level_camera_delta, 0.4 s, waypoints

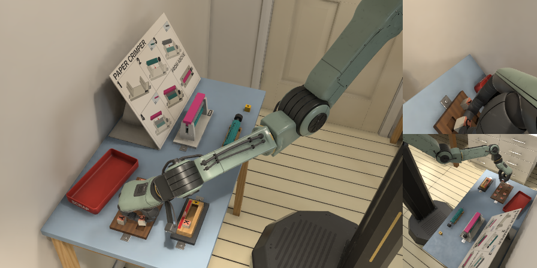R -135 931 639, 4 97 22, -98 0 17, 3, tips 19 39 148, 22 69 150, 8 53 79, -13 49 72. Camera 992, 2 69 72, 100 -3 0

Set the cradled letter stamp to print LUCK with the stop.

R515487505499456500497t502514496i501487495m500500497r500501496
